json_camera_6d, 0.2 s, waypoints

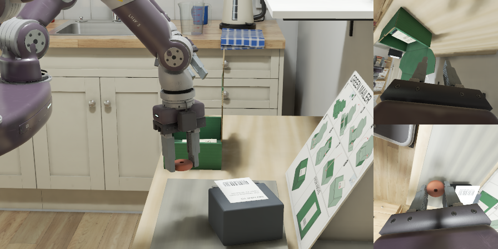R -10 77 1268, 5 96 29, 89 -17 41, 42. L 30 -147 1852, 53 76 -37, 74 -21 64, 40. Base. Camera 1380, -1 -95 -30
{"right": {"position": [-0.010, 0.077, 1.268], "rotation": [-0.446, -0.236, 0.863, 0.893, -0.174, 0.414], "gripper": 0.042}, "left": {"position": [0.030, -0.147, 1.852], "rotation": [-0.409, 0.613, 0.676, 0.744, -0.205, 0.636], "gripper": 0.040}, "base": [0.000, 0.000, 0.000]}

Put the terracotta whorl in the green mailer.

{"right": {"position": [-0.007, 0.058, 1.317], "rotation": [-0.446, -0.237, 0.863, 0.893, -0.191, 0.409], "gripper": 0.033}, "left": {"position": [0.030, -0.147, 1.852], "rotation": [-0.408, 0.614, 0.676, 0.744, -0.206, 0.636], "gripper": 0.040}, "base": [0.000, 0.000, 0.000]}
